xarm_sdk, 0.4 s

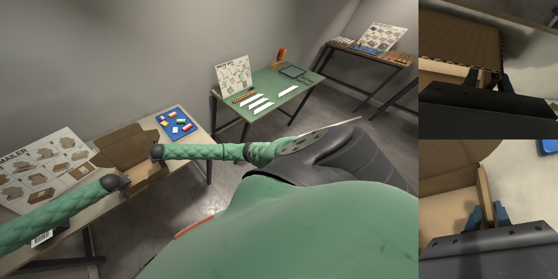R 694 -75 40, 45 1 -89, 0 -100 -1, 32. L 663 173 27, 40 0 -92, 1 100 0, 36. Base. Camera 122 -45 844, 49 -38 -79, -60 -80 0
right.set_servo_cartesian([694.1, -75.4, 40.4, -179.3, -27.0, -0.3])
right.set_gripper_position(249)
left.set_servo_cartesian([663.3, 173.2, 26.6, 179.9, 23.4, 179.5])
left.set_gripper_position(282)
base.move(0.0, 0.0, 0.0)

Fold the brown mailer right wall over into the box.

right.set_servo_cartesian([694.7, -76.7, 40.8, -180.0, -27.1, -0.1])
right.set_gripper_position(5)
left.set_servo_cartesian([664.2, 174.7, 75.1, 180.0, 25.4, 179.1])
left.set_gripper_position(384)
base.move(0.0, -0.1, 0.0)
